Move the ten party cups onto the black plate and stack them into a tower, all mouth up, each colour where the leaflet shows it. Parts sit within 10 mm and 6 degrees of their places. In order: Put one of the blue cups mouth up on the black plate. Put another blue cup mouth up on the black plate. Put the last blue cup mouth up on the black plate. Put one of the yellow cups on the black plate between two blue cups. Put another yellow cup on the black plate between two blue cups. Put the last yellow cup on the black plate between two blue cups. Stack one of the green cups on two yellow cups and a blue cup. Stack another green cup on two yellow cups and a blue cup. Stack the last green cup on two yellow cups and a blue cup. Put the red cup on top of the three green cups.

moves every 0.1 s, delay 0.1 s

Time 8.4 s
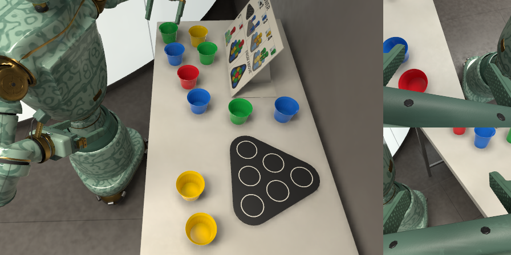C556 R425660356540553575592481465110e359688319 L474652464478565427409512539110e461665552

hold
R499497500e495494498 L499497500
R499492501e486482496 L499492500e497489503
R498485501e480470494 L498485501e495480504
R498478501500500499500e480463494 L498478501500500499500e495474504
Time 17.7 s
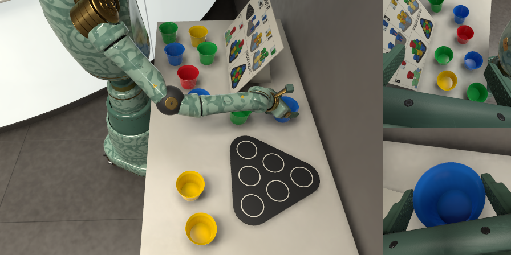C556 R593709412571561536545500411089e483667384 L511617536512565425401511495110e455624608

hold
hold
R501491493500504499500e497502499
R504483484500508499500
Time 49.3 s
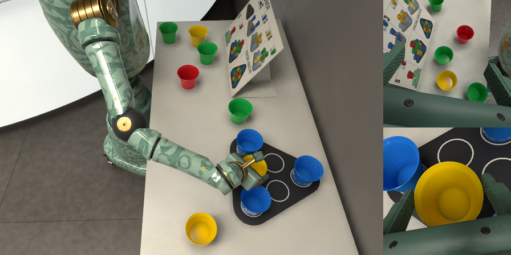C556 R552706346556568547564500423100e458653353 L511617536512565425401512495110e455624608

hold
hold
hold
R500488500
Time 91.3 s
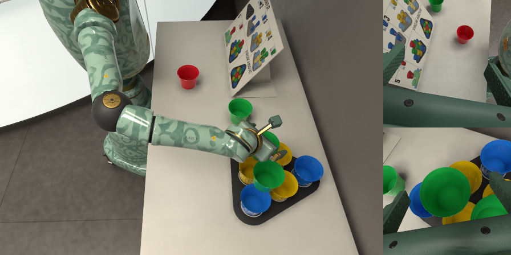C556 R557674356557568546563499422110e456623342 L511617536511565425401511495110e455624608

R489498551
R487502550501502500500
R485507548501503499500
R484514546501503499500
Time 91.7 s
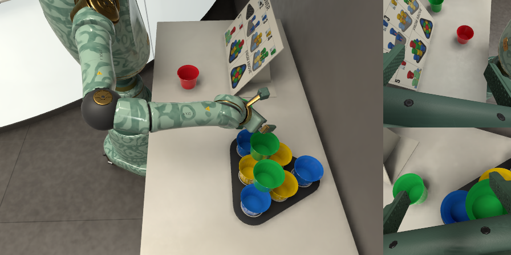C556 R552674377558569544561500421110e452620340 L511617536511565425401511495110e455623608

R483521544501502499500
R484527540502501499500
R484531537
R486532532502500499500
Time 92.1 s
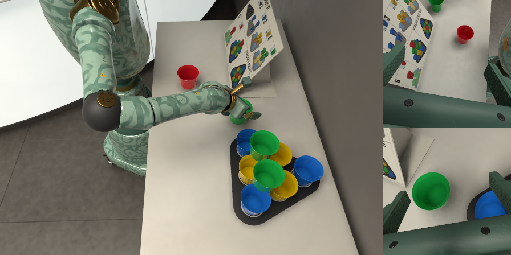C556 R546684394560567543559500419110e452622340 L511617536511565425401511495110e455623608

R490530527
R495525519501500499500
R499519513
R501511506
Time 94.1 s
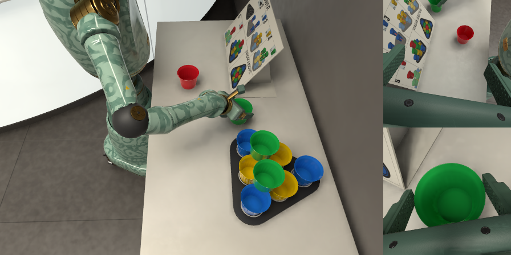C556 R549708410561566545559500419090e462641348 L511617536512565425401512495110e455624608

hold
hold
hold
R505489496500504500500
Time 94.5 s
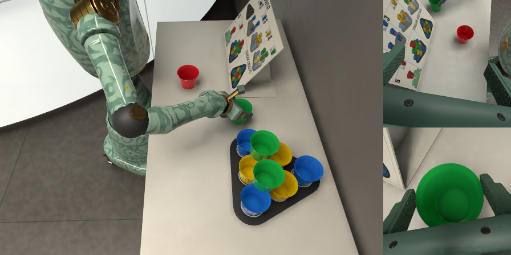C556 R549708410561565545559500419087e462641348 L511617536512565425401512495110e455624608

R512477492500508500500
R522470485500511500500
R531469478500512500500
R538470471499513500500
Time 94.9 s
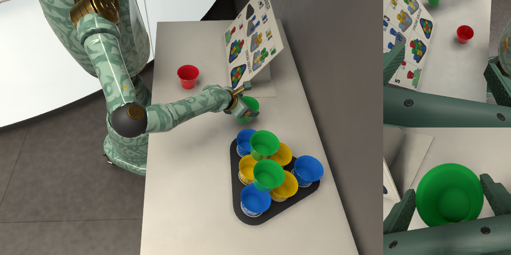C556 R555699405566566537549500413087e462640347 L511617536512565425401512495110e455624608

R541473467499513500500
R541475464500514499500
R539475461500515499500
R536477458499516500500
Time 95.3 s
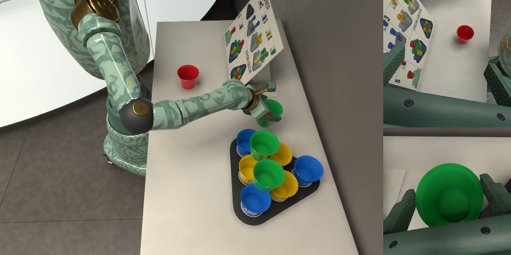C556 R572688391572565524531501405087e467638349 L511617536512565425401512495110e455624608

R534478454499517500500
R530481451499518500500e515494507
R525482448499518499500
R516486444499516499500
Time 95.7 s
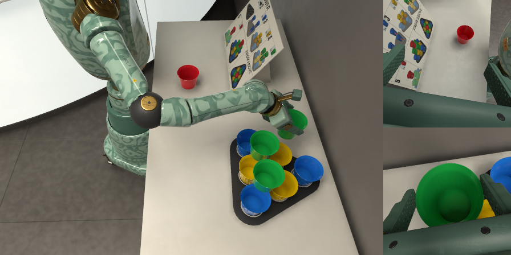C556 R585680372575566506508500400087e473637352 L511617536512565425401512495110e455624608

R506490442500514499500
R494498447500511500500
R487505455499509500500
R486511470499507500500
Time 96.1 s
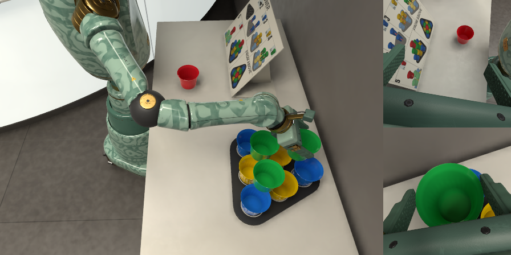C556 R586677349575566492490500401087e473634352 L511617536512565425401511495110e455624608

R490513483499506500500
R495510494500504500500
hold
hold
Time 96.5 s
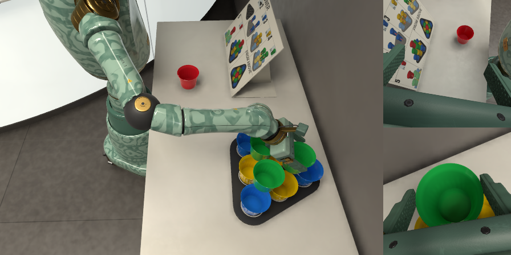C556 R583681343574565487482500402087e470635350 L511617536512565425401511495110e455624608

hold
hold
R499507500
R498513500
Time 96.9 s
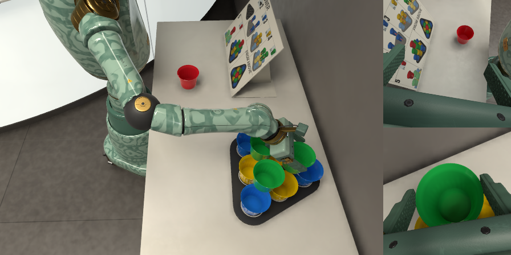C556 R583682343574565487482500402087e470635350 L511617536512565425401512495110e455624608

R498513500
R499509500
R499505500
R499502500500500500515
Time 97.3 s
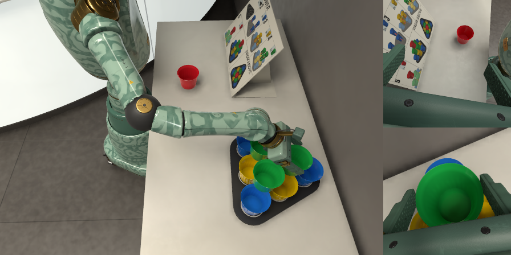C556 R582687343574566487482500402087e470637351 L511617536512565425401511495110e455624608

hold
hold
hold
hold
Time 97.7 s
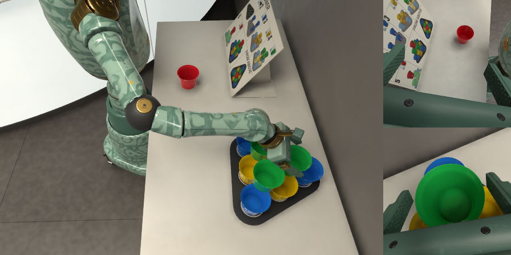C556 R582687343574566487482500402102e470637351 L511617536512565425401512495110e455624608

hold
hold
hold
hold
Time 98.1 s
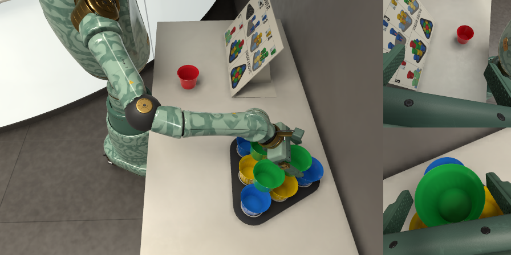C556 R582687343574566487482500402102e470637351 L511617536512565425401511495110e455624608

hold
R499487500
R499476501500499500500
R495476507500494500500
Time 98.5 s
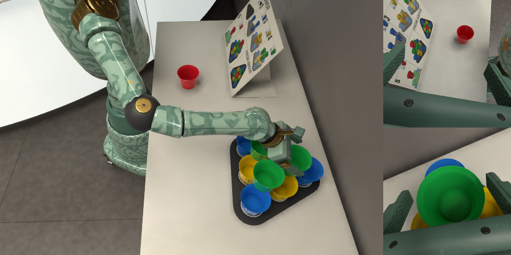C556 R582684343574565487482500402102e470636350 L511617536511565425401511495110e455624608

R490485517500488500508
R480489530500483501500
R472490542500481501500
R467492549500482501500
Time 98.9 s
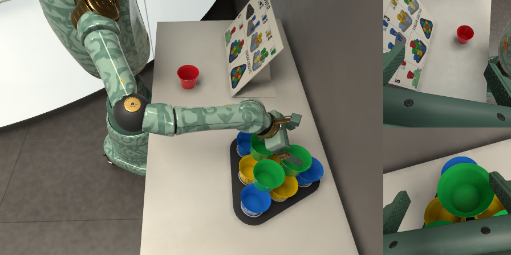C556 R577677352575566500500499400110e465631346 L511617536511565425401511495110e455624608

R465495552501483501500
R465498552501483501500
R466501552501483501500
R466505552500483501500
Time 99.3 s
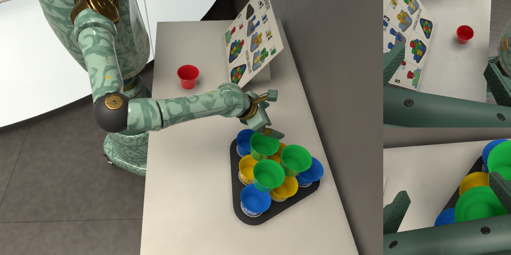C556 R563676373573567517524499403110e456625342 L511617536511565425401511495110e455624608

R466508553500482501500
R466512553501481500500
R466517551501480500500
R466520549501479500500
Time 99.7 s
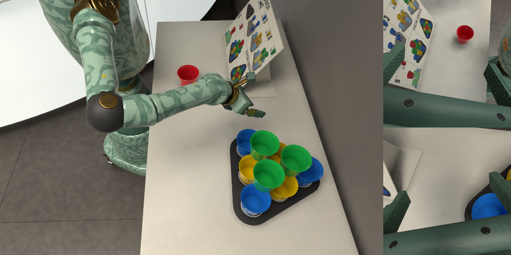C556 R549679394566567535548499412110e453623341 L511617536511565425401511495110e455624608

R465521548501479501500
R463520547501480501500
R461518545501481500500
R458515543501483500500e503507502
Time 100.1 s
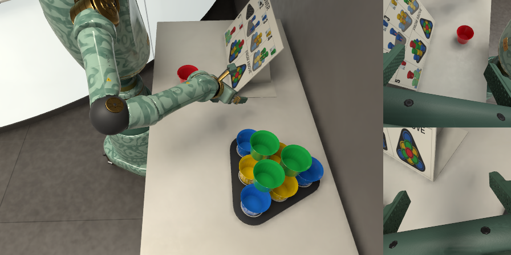C556 R535688414553567552571499429110e454627341 L511617536511565425401511495110e455624608

R456512542501484500500
R455508541501485500500
R453507540500485500500
R453506540500484500500
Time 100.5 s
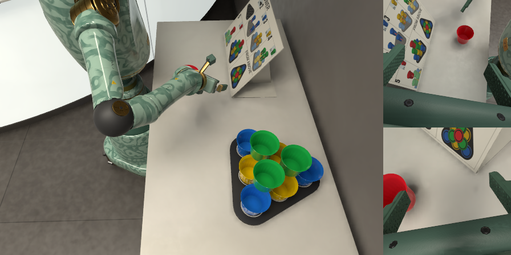C556 R517693431540566563585499447110e454630342 L511617536511565425401511495110e455624608

R454506539501484501500
R460506535501484501500
R467507529500484500500
R479507520500487500500
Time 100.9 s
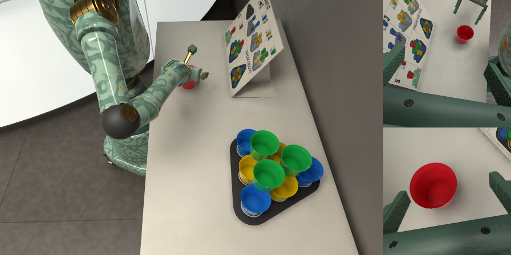C556 R500696447525566571595500468110e456637345 L511617536512565425401512495110e455624608

R489505512500491501500
R496503505500495501500
hold
hold
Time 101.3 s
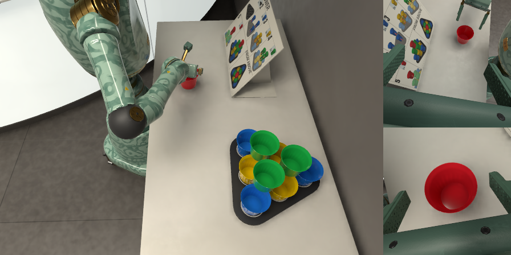C556 R496698451516567573598500479110e459641347 L511617536512565425401512495110e455624608

hold
R501511505
R503521511e508517511
R503524514e509520513
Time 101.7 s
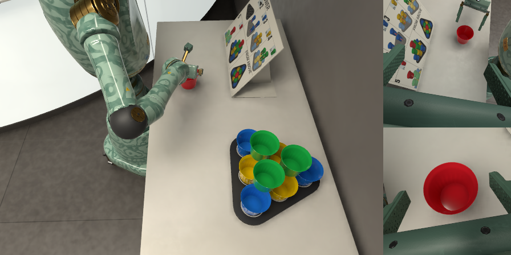C556 R496701453516567573598500479110e460643348 L511617536512565425401512495110e455624608

R503519512
R501513508
R501508505
R501504503
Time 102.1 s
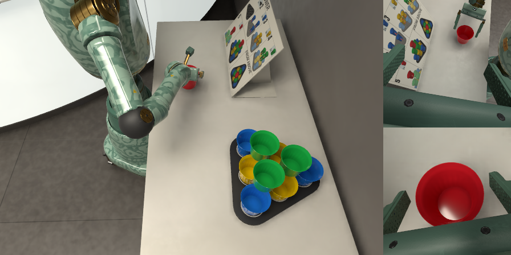C556 R497708457516567573598500479110e463650353 L511617536512565425401511495110e455624608

R500501501
hold
R500499500500500500472
R500500500
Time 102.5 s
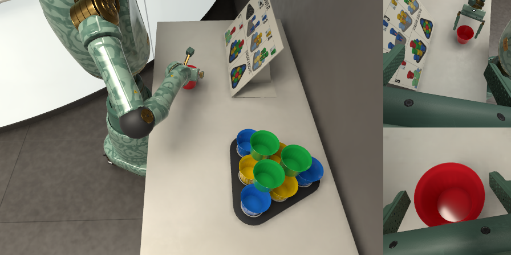C556 R497709458516567573598500479110e463651353 L511617536512565425401512495110e455624608

hold
hold
hold
hold
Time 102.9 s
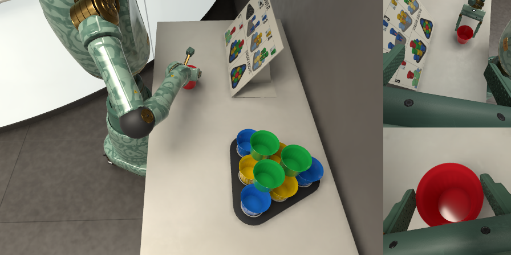C556 R497709458516567573598500479087e463651353 L511617536512565425401512495110e455624608

R503490496500504500500
R508480491500509500500
R515473482500512499500
R522472473500513499500
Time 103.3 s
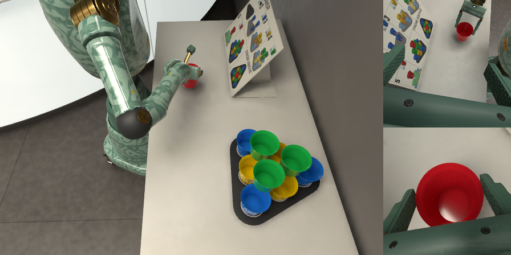C556 R499704455522567571596500471087e461649352 L511617536511565425401511495110e455624608

R528473466500513500500
R532474462500513500500
R533477460500513500500
R533478459500513500500
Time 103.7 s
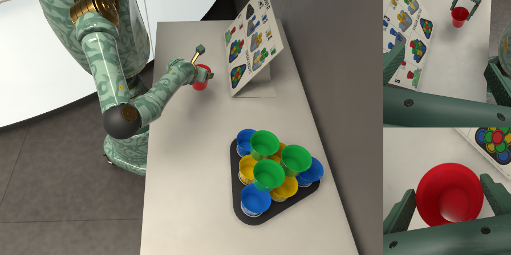C556 R511692441535567566588500453087e457638345 L511617536512565425401511495110e455624608

R533479458500513500500
R532478457500513499500
R532478457500515499500
R531477457499517500500
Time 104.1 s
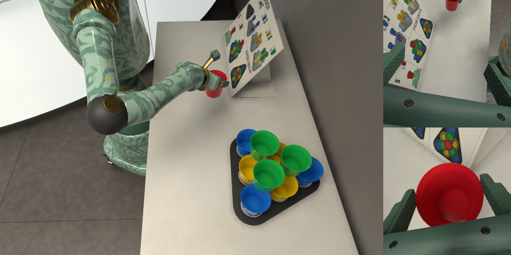C556 R525683423547566558578500437087e452626341 L511617536512565425401511495110e455624608

R530476456500518500500
R529476455500518500500
R527476454499518500500
R527477453499519500500
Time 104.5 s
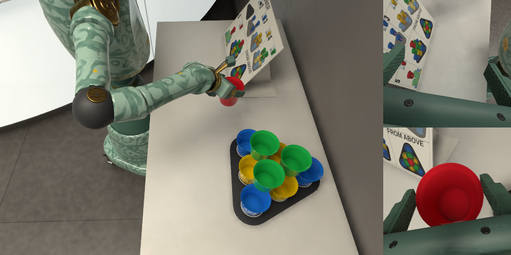C556 R537673404560567545560501420087e448617339 L511617536512565425401512495110e455624608

R527479452499518499500
R526480452500516499500
R526482451500515500500
R526484451499514500500
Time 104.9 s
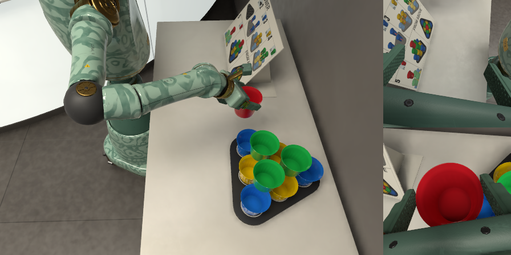C556 R548664384569566529538500408087e446612339 L511617536512565425401512495110e455624608

R525486451499513500500
R525487450499512500500
R526491449499512500500
R526496450499513499500
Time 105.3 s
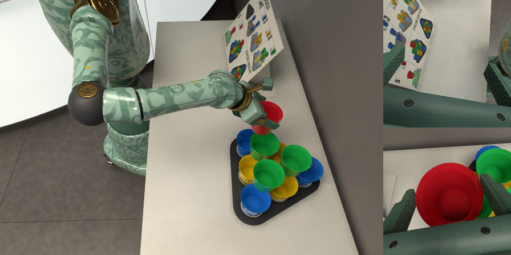C556 R558659364573567516521500402087e447614339 L511617536512565425401512495110e455624608

R523503455500514499500
R519509462500514500500
R512513475499512500500
R506513487499509500500
